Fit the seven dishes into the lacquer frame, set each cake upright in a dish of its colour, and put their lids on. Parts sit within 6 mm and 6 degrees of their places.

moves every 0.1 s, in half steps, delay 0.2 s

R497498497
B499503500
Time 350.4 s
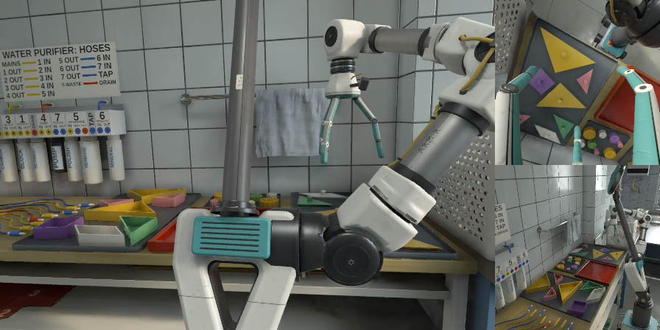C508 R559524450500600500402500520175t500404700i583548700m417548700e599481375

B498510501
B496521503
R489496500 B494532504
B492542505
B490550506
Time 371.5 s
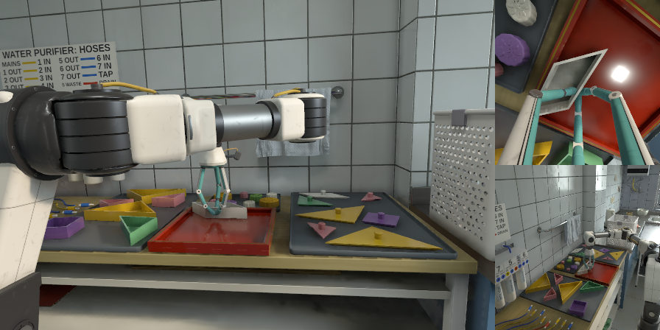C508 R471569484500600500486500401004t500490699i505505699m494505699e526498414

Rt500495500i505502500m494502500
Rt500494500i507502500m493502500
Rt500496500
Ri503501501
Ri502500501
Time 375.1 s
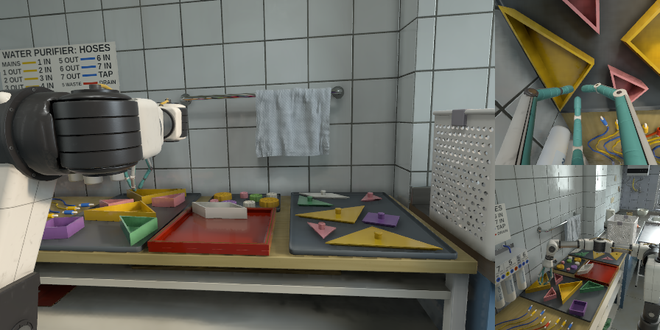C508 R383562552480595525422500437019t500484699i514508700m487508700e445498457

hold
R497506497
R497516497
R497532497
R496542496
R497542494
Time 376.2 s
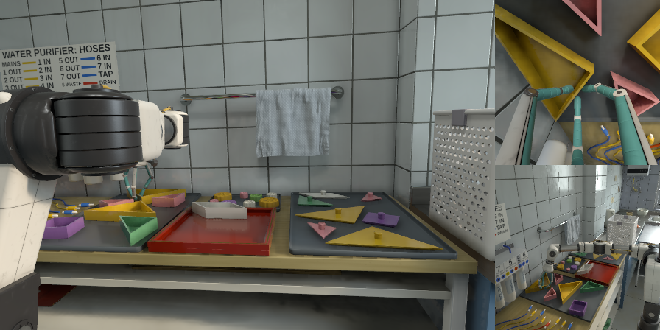C508 R383571552480595525422500437019t500484699i514508700m487508700e446503457

hold
hold
Rt500504501i495497500m504497500
hold
Rt500505500i495497500m504497500
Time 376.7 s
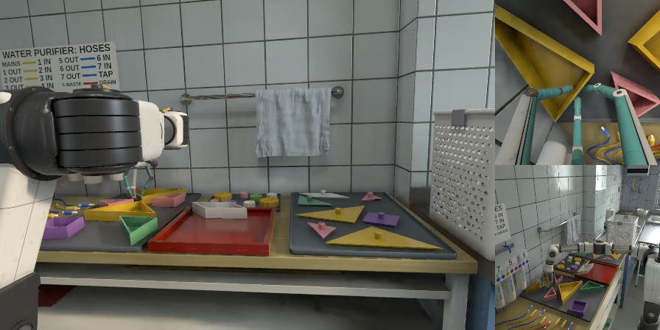C508 R383572552480595525422500437016t500485699i513507700m488507700e446503457

Rt500506500i495497500m504497500
Rt500506500i495497500m504498500
Rt500500499i495497500m505497500
Rt500508497i492495496m508495497
Rt500520492i479487488m521487489
Rt500530486i468481480m531481480
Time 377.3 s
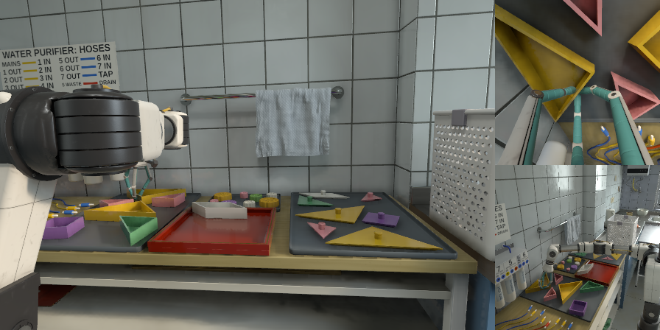C508 R383572552480595525422500437003t500490700i505504700m494504700e446503457

Rt500531485i466478479m533479479
R498492496
R498482496t500529487m532478480
R500464497m533479479
R498440496i466479478
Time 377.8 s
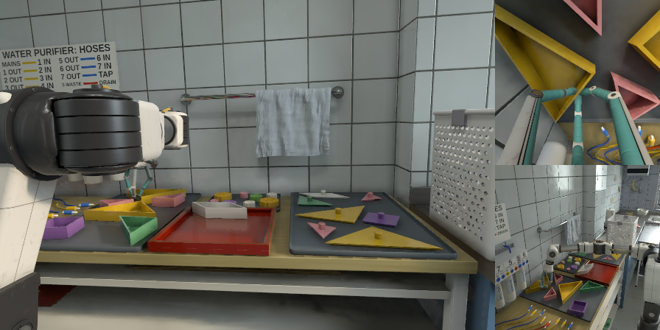C508 R383571552480595525422500437000t500493699i503504699m496504699e446503457

R497420497
R498402496
R510400484500494497500i467478479
R529410464500486494500t500530486
R551432441498474493500
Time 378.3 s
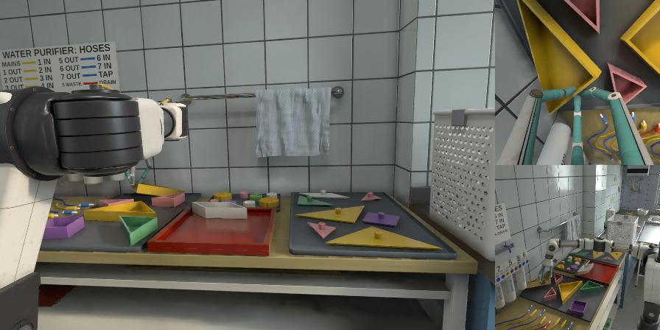C508 R383556551479595525423500437001t500492699i499505697m493502699e446495457

R570456421498464493500i476478484
R584478406496456493500i478478484
R588488399496452493500
R590494395496450493500
R588496393496450493500
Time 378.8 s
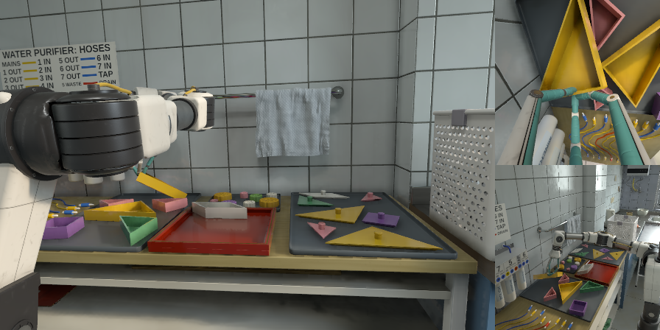C508 R397547535478596518441502419004t500492699i494504695m491499699e470492454

R590498395496450493500i478478484
R590498395494450494500
R590496395496450496500i478477484
R590496398497450497500e599512443
R590496398496450499500i479477484e595512438
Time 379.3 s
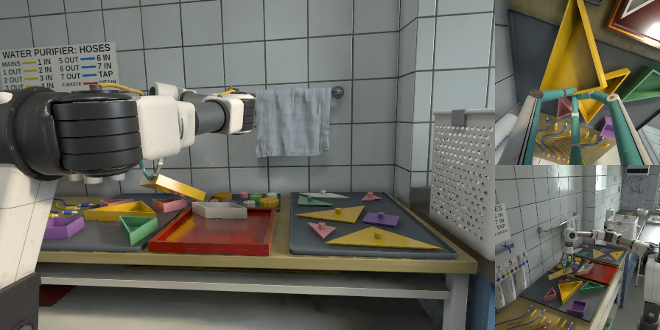C508 R416547512477597508473501404004t500492699i494504695m491499699e494494444

R590496398496450499500e589514436
R588496396494450500500e585514432
R588496396496450502500i479476484
R588496396497450503500
R590496398497452503500
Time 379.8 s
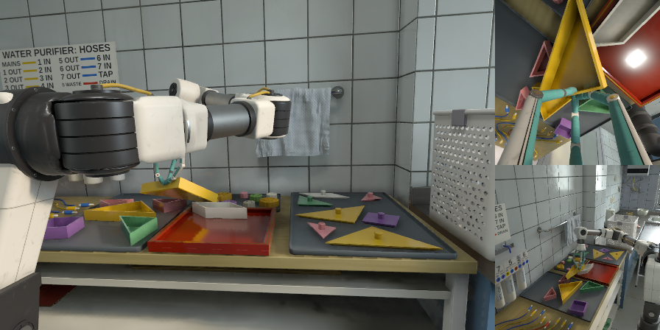C508 R435547490475597497509499400004t500492699i494504695m491499699e513497429

R590496398499452504500
R590498398497452506500
R585496402497454506500
R577496411497458506500i479476484
R562500426497464506500t499530486
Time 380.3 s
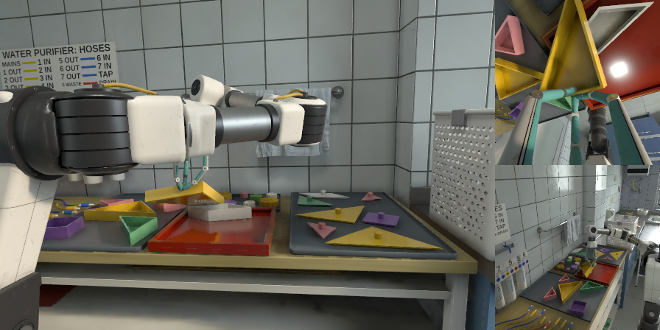C508 R454547468474596487543499410003t500492699i495504695m491499699e528500411

R544504445497474506500t499530486
R526508464499484504500t499530486
R512504481499492501500t499530486i479475484
R503500491t499530486
Rt499530486
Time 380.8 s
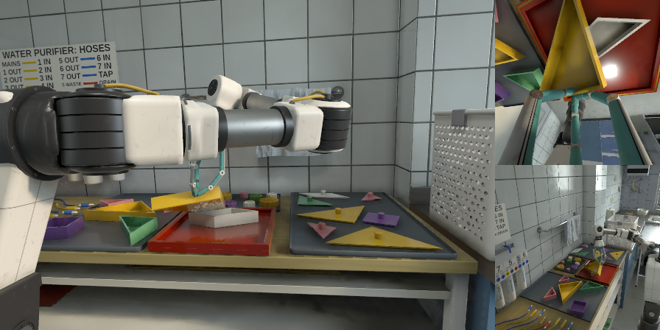C508 R464549456474595481559500419003t500492699i494504695m491499699e533502400

Rt499530486i480475484
Rt499530486
Rt499530486
Rt499530486
R499496499501500501500t499530486
R498498496504500501500t499530486i480474484
R501502493507500504500t499530486
R503506489513500504500t499530486
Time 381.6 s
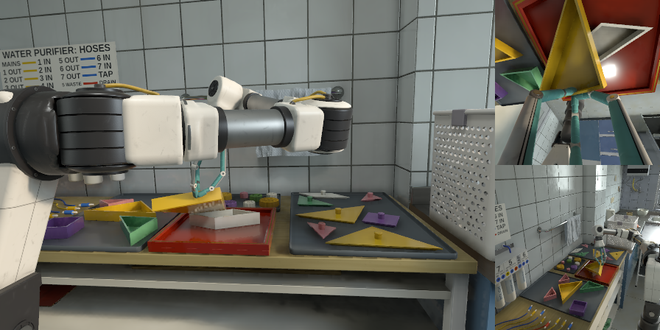C508 R464549456474595481559500420003t500492699i494504695m491499699e534502400

R504510487516500507500t499530486
R505512486519500507500t499530486
R508512486519500507500t499530486i481474484
R508510486519500507500t499530486
R510512487519500507500t499530486
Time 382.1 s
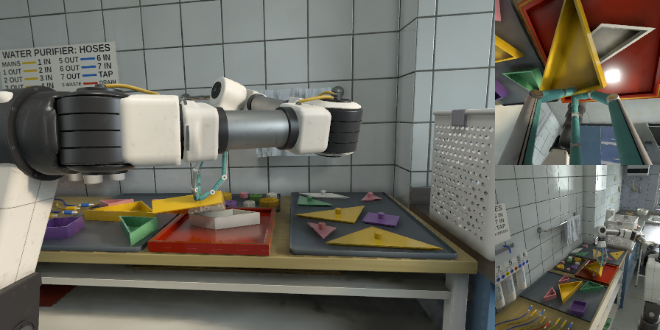C508 R465551455471595490559510420003t500491699i495503695m491499699e537503391

R512512487519502507500t499530486i481473484
R517512488519500507500t499530486
R520510488517500508500t499530486
R522510491519500507500t499530486
R527512492519500507500t499530486
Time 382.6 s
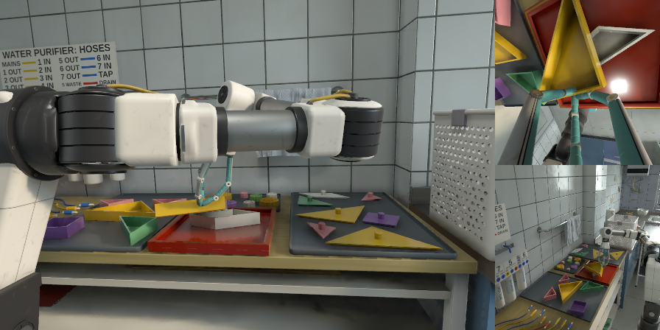C508 R468555453466594502558523422003t500491699i495503695m491499699e541503378

R534514494519502507500t499530486
R538516495516502507500t499530486
R538516495513500507500t499530486
R534516499511500505500t499530486
R528514499t499530486
